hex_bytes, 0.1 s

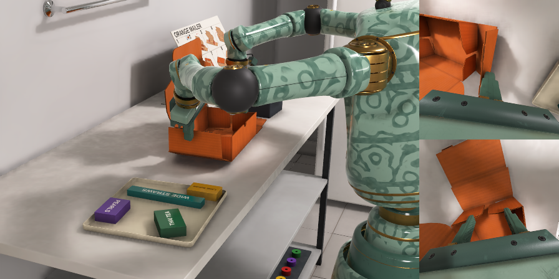R 83 550 1809, -3 100 -1, 91 3 -42, 65. L -49 534 1502, 0 90 43, -39 40 -83, 0. Base. Camera 632, 0 34 94, 100 -1 0

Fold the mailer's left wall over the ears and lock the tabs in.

80080080080080080061C7DC72E7E571673C84BFFF800800800
